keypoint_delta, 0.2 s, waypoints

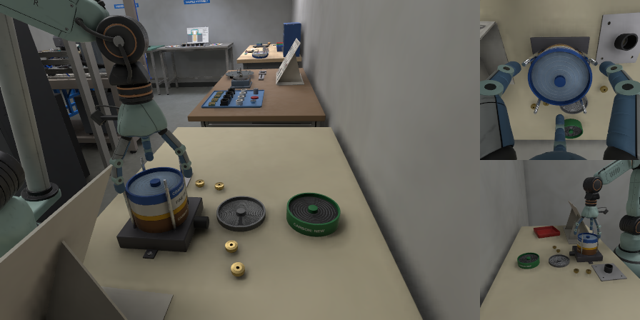R -197 276 489, -1 100 0, 61 1 79, 133, tips 0 -74 147, 65 38 147, -65 38 147. Base. Camera 431, -2 47 88, 100 5 0

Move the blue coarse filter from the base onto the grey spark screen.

R500530500513500516487500484t500511500i491495500m509496500 B500500500
